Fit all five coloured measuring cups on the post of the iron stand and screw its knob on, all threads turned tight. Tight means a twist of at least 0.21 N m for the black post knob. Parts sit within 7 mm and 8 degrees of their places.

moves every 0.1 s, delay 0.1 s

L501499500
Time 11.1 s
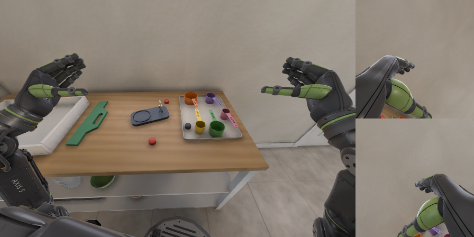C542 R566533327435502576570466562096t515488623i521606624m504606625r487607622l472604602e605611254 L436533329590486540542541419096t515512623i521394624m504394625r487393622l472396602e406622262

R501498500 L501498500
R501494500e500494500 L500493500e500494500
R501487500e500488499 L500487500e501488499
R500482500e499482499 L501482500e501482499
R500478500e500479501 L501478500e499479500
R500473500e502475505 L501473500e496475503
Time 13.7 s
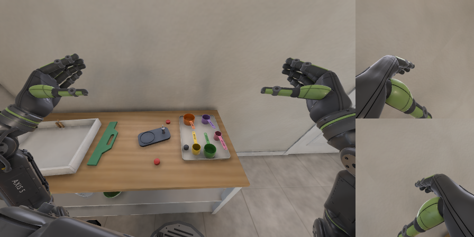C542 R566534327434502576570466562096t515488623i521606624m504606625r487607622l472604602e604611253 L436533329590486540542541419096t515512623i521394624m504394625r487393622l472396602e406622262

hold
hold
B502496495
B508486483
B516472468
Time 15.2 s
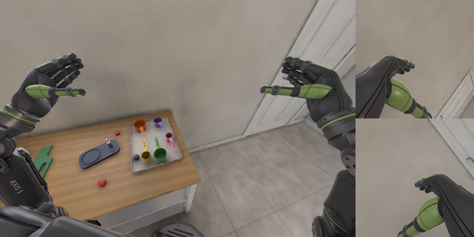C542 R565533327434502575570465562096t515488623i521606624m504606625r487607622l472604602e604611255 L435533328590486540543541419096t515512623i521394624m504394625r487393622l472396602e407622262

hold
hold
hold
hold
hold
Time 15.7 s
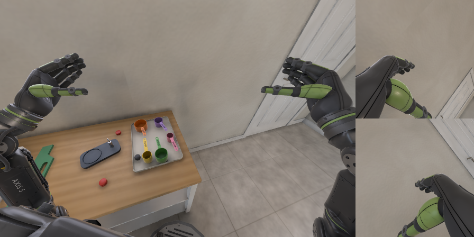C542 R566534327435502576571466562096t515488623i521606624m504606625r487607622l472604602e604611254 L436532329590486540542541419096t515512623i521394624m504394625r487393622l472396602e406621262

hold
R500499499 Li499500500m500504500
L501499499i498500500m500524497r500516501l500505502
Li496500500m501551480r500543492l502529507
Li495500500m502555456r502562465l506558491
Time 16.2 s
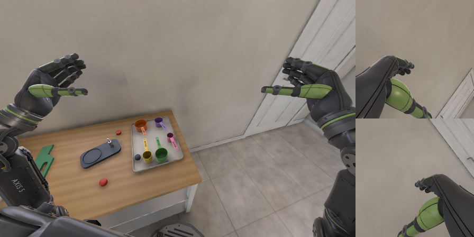C542 R566534327434502576570466562096t515488623i521606624m504606625r487607622l472604602e604611254 L436533329590486540542541419090t515512623i519394624m504420621r487412622l472405606e406621262

Lm502535456r503549448l507559464
Lm501513472r503523457l505534455
Lr501504479l501508466
Lm500501495l500500488
Lr500500496l501500495
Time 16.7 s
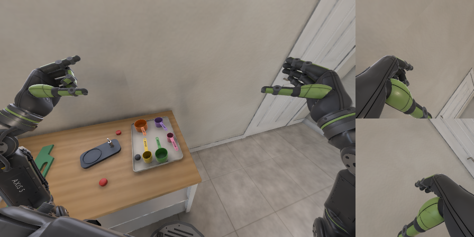C542 R566534327435502576570466562096t515488623i521606624m504606625r487607622l472604602e605611254 L436533329590486540542541419071t515512623i515396624m506456577r490460570l478461562e406621262

L501498499500501499500
L502496498500503498500
L503493498501506495500
L504490497501509491500l500500499e501500504
L505487497500512487500e500499504
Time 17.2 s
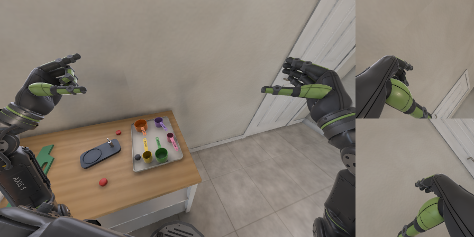C542 R566534327435502576570466562096t515488623i521606624m504606625r487607622l472604602e604611254 L438529328592476530537538415071t515512623i515396624m506456574r490460567l479461560e407621263

L505484497500516484500e501499506
L503480497500519480500e502499509
L500478498498522477500e502499511
L496477500497524474500e503498513
L491477504495527470500e504498514
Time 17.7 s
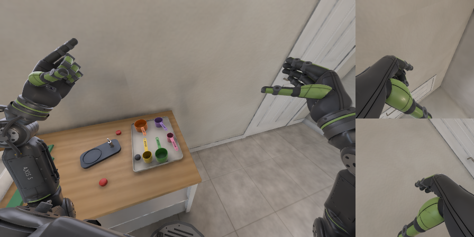C542 R566534327435502576570466562096t515488623i521606624m504606625r487607622l472604602e604611254 L437517327580440497514524404071t515512623i515396624m506456574r490460567l479461559e407620268

L486478510493529467500e504498514
L482481517491530465500e503496515
L478485526488532464500e503496516
L476492537484533463500e504495517
L478500548481533461500e504494517
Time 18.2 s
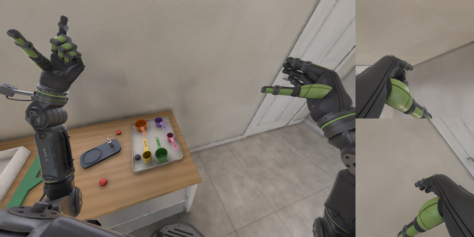C542 R566534327435502576570466562096t515488623i521606624m504606625r487607622l472604602e604611254 L423508341516402486467508406071t515512623i515396624m506456574r490460567l479461559e410618277

L482510558477533461500
L489521566474533461500
L498533572471532461500
L508544576468532462500e502490517
L514554577465530462500e500487518
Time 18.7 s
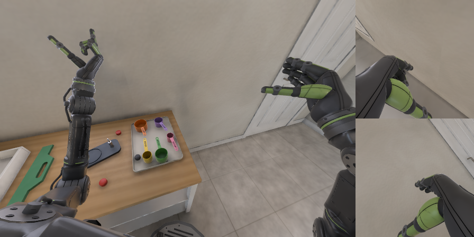C542 R566534327435502576570466562096t515488623i521606624m504606625r487607622l472604602e604611253 L418523377458418538426508433071t515512623i515396624m506456574r490460567l479461559e412615287

L517563575461528460500e498484521
L518570568458524458500e496481522
L520574556457520459500e495478521
L522574542457515460500e495477520
L522572527456510462500e495476519
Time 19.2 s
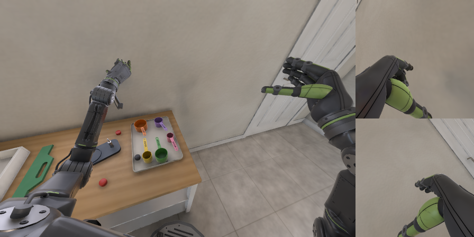C542 R566533327435502576570466562096t515488623i521606624m504606625r487607622l472604602e604611253 L428565413453508588417530453071t515512623i515396624m506456574r490460567l479461559e412605298

L518568514456505463500e495476517
L512561503457500464500e495476515
L508553494459496466500e495477514
L505542487462493470500e496478512
L503532483465491474500e497480510
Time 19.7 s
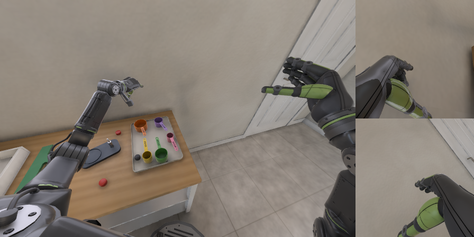C542 R566533327435502576570466562096t515488623i521606624m504606625r487607622l472604602e605611253 L435600413485586548441532425071t515512623i515396624m506456574r490460567l479461559e409593305

L501523482469490478500e498482509
L500517482473490481500e498485507
L499510483477490484500e498486506
L499506485481492488500e499489505
L499503488485494491500e500491504
